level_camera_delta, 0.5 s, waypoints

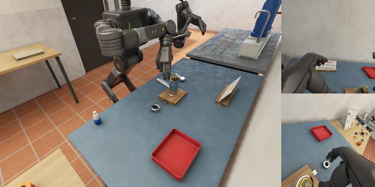R 121 362 641, 10 99 1, -31 4 -95, 64, tips 15 7 124, 24 86 125, 6 86 125, -10 40 66, -21 39 60. L 300 225 896, -29 67 -68, -87 11 48, 96, tips 15 12 123, 21 -106 124, 4 -106 125, -13 -107 122, -28 -104 102. Base. Camera 546, -4 60 80, 100 7 0

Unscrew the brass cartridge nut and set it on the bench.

R533465532502540509499t500500500i500501500m500500500r500500499l500500499 L500500500500500500500 B500500500
